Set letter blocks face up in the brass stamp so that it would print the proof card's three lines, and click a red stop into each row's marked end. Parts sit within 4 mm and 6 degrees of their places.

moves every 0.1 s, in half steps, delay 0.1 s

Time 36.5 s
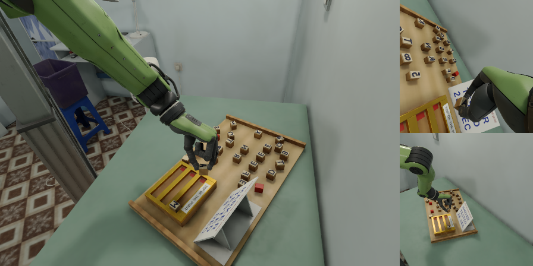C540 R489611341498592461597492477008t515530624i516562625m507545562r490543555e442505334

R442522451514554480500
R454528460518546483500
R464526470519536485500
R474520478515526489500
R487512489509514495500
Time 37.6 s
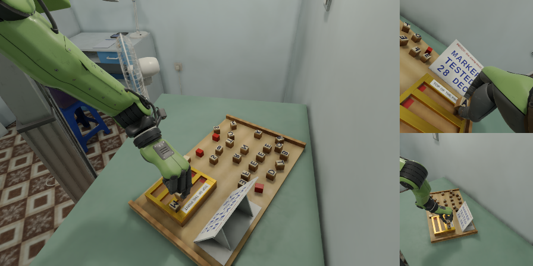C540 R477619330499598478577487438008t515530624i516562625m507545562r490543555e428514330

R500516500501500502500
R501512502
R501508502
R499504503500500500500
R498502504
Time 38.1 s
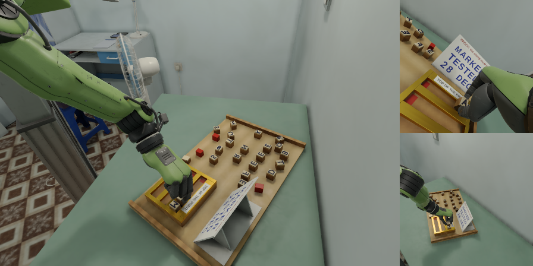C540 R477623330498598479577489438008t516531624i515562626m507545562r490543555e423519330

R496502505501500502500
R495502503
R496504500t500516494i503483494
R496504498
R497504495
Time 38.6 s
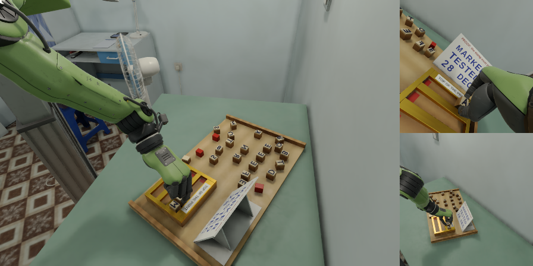C540 R476624331497598480577489438008t516532624i515563626m507545562r490543555e422519330

R496504493
hold
hold
hold
R500502500498500501500t500508498i501491498
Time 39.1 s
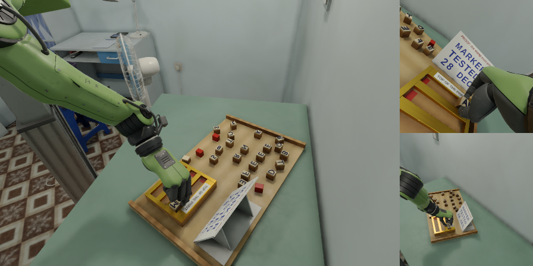C540 R476624330497598480577490437008t515531624i516562626m507545562r490543555e422520330

R500504500t500501500i500500501
Rt500499500i500502500
Rt500497500i500502500
Rt500496500i500503499
hold
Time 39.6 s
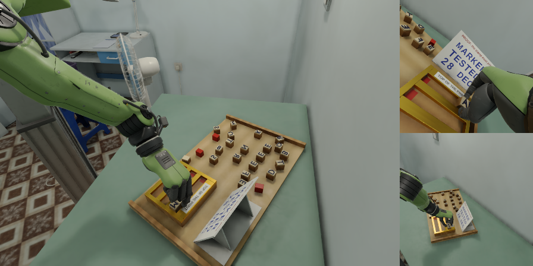C540 R476625330496598479577490438012t515528624i515565626m507545562r490543555e421521331

Ri500503500m500500501r500500501
Ri500502500
hold
R500492500
R501482502499500498500t501496500i500502500m500499502r500499502
R506472503496498498500t500498500m500499505r500499505
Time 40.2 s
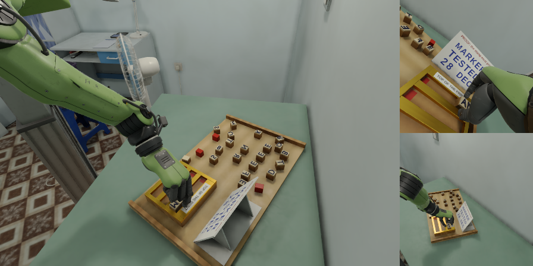C540 R476623330497598479577489438016t515526624i515569626m507545564r490543557e423518330

R517464509494494497500m500500506r500499505
R542462520487488498500t500500501m499500506r500499506
R565466529483482498500m499500505r500499505
R583478535485480502500m500500502r500499504
R592490535489480504500m500500502
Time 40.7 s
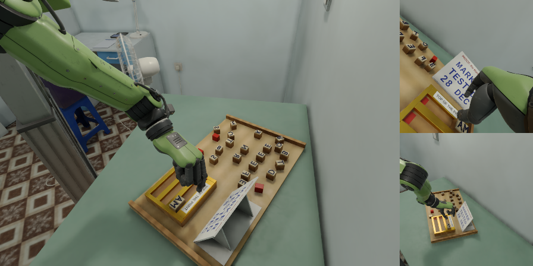C540 R490614335502595468584481450018t515524625i515571626m506544572r490541565e430517332

R593496537490480506500m500500502
R593500537491480508500t500499500
R588508537492478509500
R583516535493478511500
R580522535494480513500
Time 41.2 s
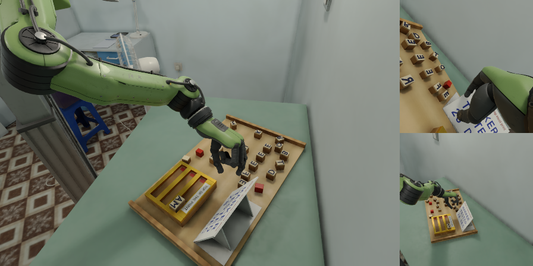C540 R513616345500592460594486468019t515523625i515571626m506544573r490540566e430540344

R582524538493478516500
R587518540491476517500
R590508540491474517500
R589502539492474514500
R583502535494474510500
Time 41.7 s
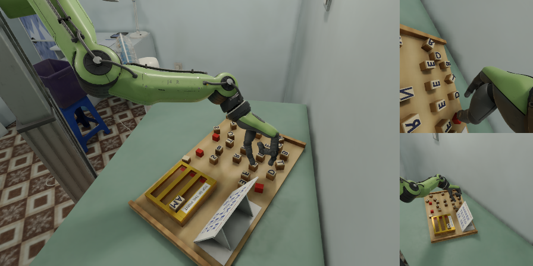C540 R537621356496588453599499490019t515523625i515571626m506544573r490540566e445554367

R564504528496478505500
R546508520498482501500
R524506509500490500500
hold
hold
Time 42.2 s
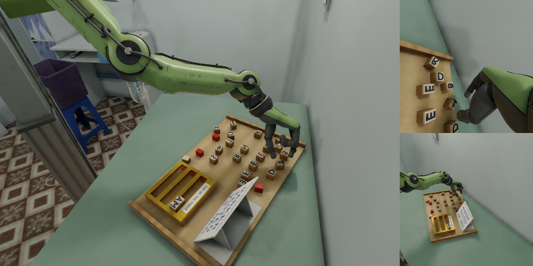C540 R548622360500587451600502503019t515523625i515571626m506544573r490540566e455553378

hold
R500512500503500501500
R500524500504502500500
R500528500505502501500
R499524498
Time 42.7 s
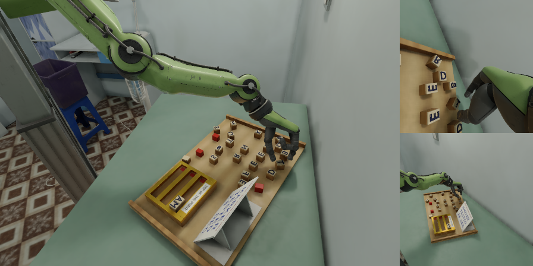C540 R547626360499588453600502502019t515523625i515571626m506544573r490540566e456553380

R497520499503500501500
R497516499t500506500i500495500
R500510500i500494500
R501508502502500499500t500506500i500494500
Rt500506500i500494500
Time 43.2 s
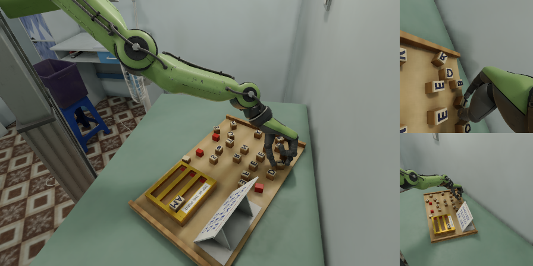C540 R547630360499589455600502502011t515529625i516565626m506544574r490540566e459552383

R500500500500500500500t500505498i500494498m500499500
Rt501511496i501488496m500499498r500500498
Rt502517494i503483494m500500497r500500497
Rm500500497
Rt501517495m500500497r500500497
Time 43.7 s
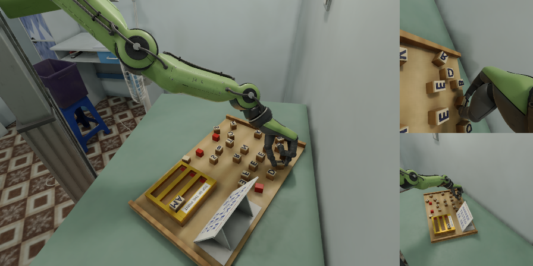C540 R547630360499589455600502502007t515531624i516562625m506544571r490540563e459552383

Rm500500497r500500497
R500488500498500501500m500500497
R498472501496500500500t502516495m500500497r500500497
R490456494495504499500
R475448489494510497500m500500497r500501497
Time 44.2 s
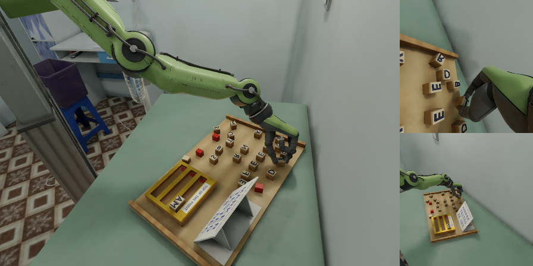C540 R547625360499588453600502501007t515531624i516563625m506544567r490540559e455553378

R442452480494516497500
R412464472494522497500
R391478471495524496500m500501498r500501499
R381486474497522495500
R378486476497522495500
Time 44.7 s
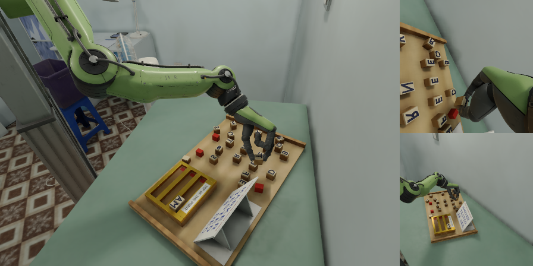C540 R523616353493586450598497483008t515531624i516563625m506545564r490542557e436550355

R377482479497522495500t503516495r500501499
R377482479497522495500
R376484477497522495500
R377490474497524495500
R379498470499526494500
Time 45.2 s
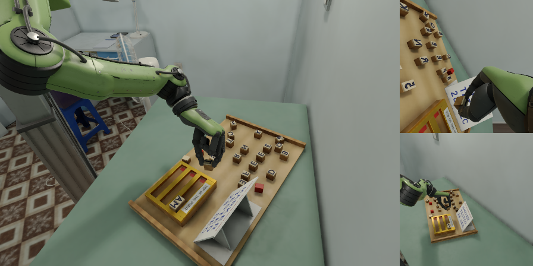C540 R489611346489585449593491464008t516531624i516563625m506545563r490543556e425531336

R394516464501530495500
R412532456504530495500
R437536455505530493500
R458528459502526492500
R477518476501516495500
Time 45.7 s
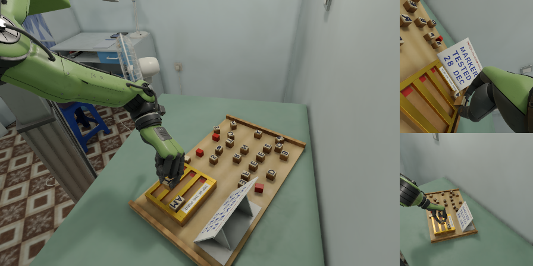C540 R468617335482588456579486441008t516531624i516563625m506545563r490543556e418527332

hold
hold
hold
R502510499501500502500
R501518497502500503500
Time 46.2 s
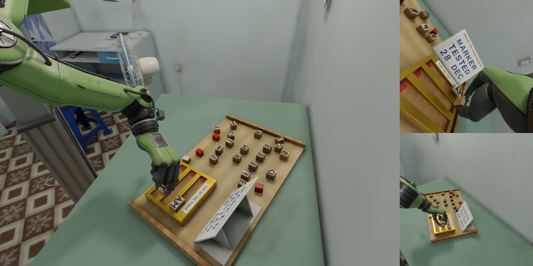C540 R467619334481588457578486439008t516531624i516563625m506545563r490543556e417528333

R501520497504502502500
R502518499
R500512500503500501500
R501506502501500502500
R498504501
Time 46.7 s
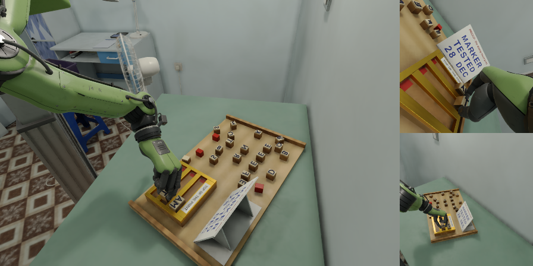C540 R467623333479589459577489438008t516531624i516563625m506545563r490543556e415532334

R495504503
R493502504
R495502503502500499500
R496504500
R496504498
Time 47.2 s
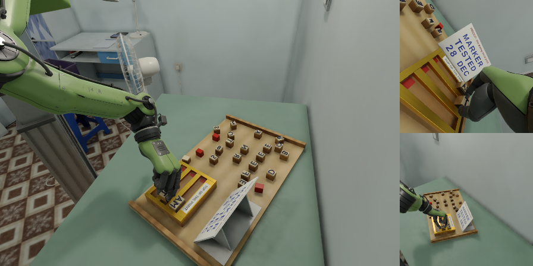C540 R467624333479589460577490437007t516532624i516563625m506545563r490543556e414532334

R495504496
R496504493
hold
hold
hold
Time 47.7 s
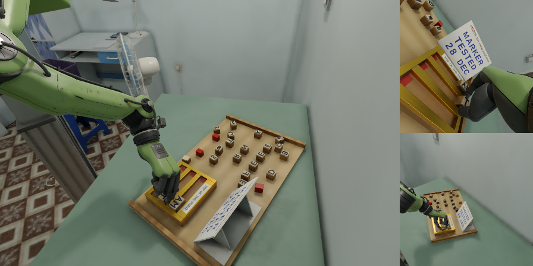C540 R466624332479589460577490437007t516532624i516563625m506545563r490543556e414532334

Rt501508498i501491498
R501502502500500500500t501500500i500499500
Rt500498500i500501500
Rt500497500i500503500
hold
hold
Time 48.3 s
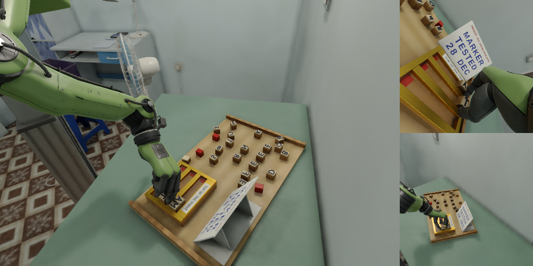C540 R466625332479589460577490437012t516529624i516566626m506545563r490543556e414533334

Rt500499500
hold
hold
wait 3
R498492501
R501484502497498499500t500497500i500503500m500500501r500500501
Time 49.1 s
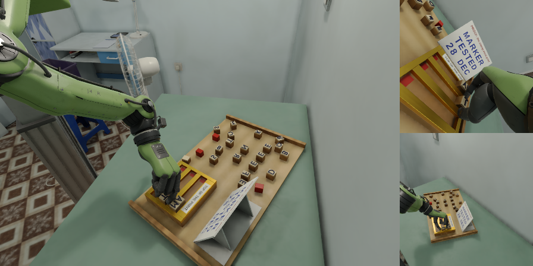C540 R466624332479589460577490437013t516528624i516567626m506545563r490543556e414532334

R512470505494496497500m500499505r500498505
R527458507489496497500t499497500i499502499m500498507r500499505
R555460512489494497500t499498500m500499508r500499505
R582468515491494496500m500500506r500499505
R603482514495496496500r500499505
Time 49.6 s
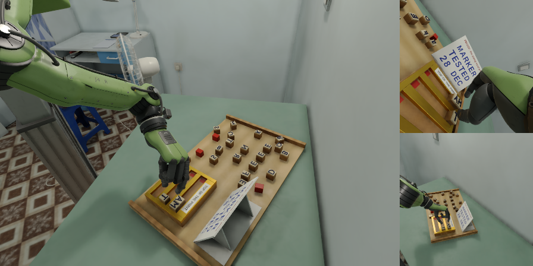C540 R478615335484586452580483442017t515524624i515569625m506543572r490541562e421531335

R615492515501500495500r500499504
R615500524508502493500m500500501
R613502536512504493500
R607510549518508494500
R599518560521508497500
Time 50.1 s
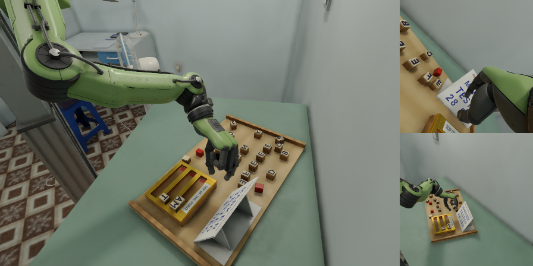C540 R508616344486591461577485437017t515524624i515570625m506543574r490540566e432547350

R587522563522506501500
R576522560520504502500
R558520548517504502500
R542516536513502499500
R523510519
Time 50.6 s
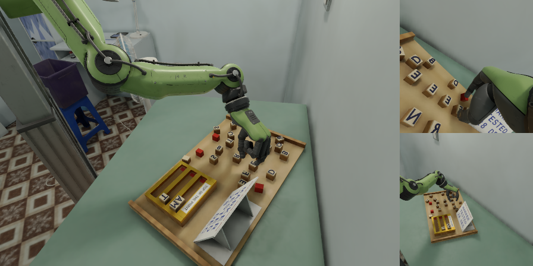C540 R526621359482596477574498432017t515524624i515570625m506543574r490540566e446555370

R506502506502500499500
R500500500500500500500
hold
hold
R500500500501498497500
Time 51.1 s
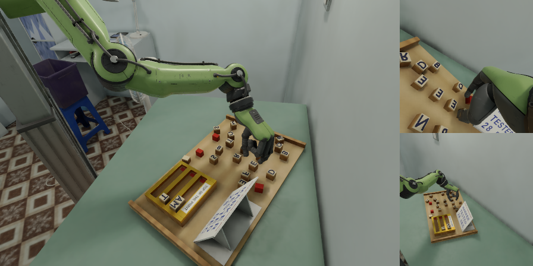C540 R527622359482596479574499432017t515524624i515570625m506543574r490540566e447555371

R499498498500498496500
hold
hold
hold
R503514505503500501500
